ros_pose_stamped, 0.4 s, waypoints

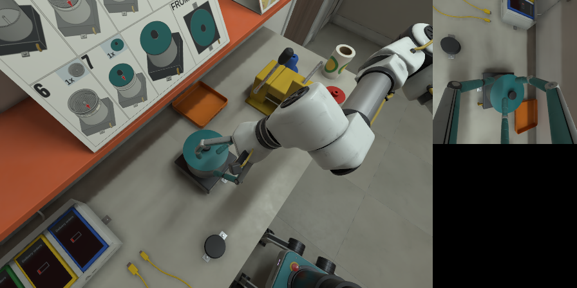R 606 -72 221, 45 16 -88, 76 -59 28, 55, tips 0 -34 199, 29 17 200, -29 17 200. Camera 508 110 725, 20 -40 -89, -84 -53 5
pose: {position: {x: 0.6061, y: -0.0724, z: 0.2208}, orientation: {x: 0.857, y: 0.452, z: 0.245, w: 0.034}}
gripper: {position: 0.0552}
thumb: {thumb_x: 0.0000, thumb_y: -0.0340, thumb_z: 0.1995}
index: {index_x: 0.0295, index_y: 0.0171, index_z: 0.1998}
middle: {middle_x: -0.0294, middle_y: 0.0171, middle_z: 0.1997}

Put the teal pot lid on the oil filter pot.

pose: {position: {x: 0.5664, y: -0.0230, z: 0.2462}, orientation: {x: 0.825, y: 0.465, z: 0.315, w: 0.056}}
gripper: {position: 0.0647}
thumb: {thumb_x: 0.0000, thumb_y: -0.0381, thumb_z: 0.1995}
index: {index_x: 0.0340, index_y: 0.0194, index_z: 0.1998}
middle: {middle_x: -0.0338, middle_y: 0.0193, middle_z: 0.1997}
